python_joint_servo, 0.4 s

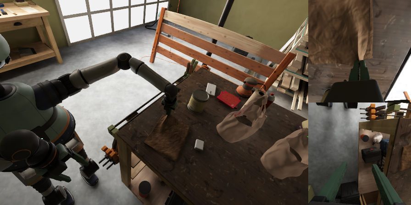R joints 113 15 -85 91 -72 84 -97, 419 38 1154, 14 26 -96, 7 96 27, 59. L joints -46 119 27 69 103 -78 -82, 439 589 1017, -3 24 -97, -98 -19 -2, 2. Torso joints 372. Camera 699 22 1714, -39 59 -71, 76 64 12
right.servo_j([1.974, 0.265, -1.483, 1.585, -1.257, 1.467, -1.686])
right.gripper.move(0.059)
left.servo_j([-0.795, 2.069, 0.470, 1.207, 1.793, -1.360, -1.434])
left.gripper.move(0.002)
torso.move(0.372)

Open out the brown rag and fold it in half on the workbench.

right.servo_j([1.853, 0.409, -1.434, 1.785, -1.417, 1.100, -1.398])
right.gripper.move(0.038)
left.servo_j([-0.386, 1.961, 0.447, 1.481, 1.681, -1.479, -1.033])
left.gripper.move(0.000)
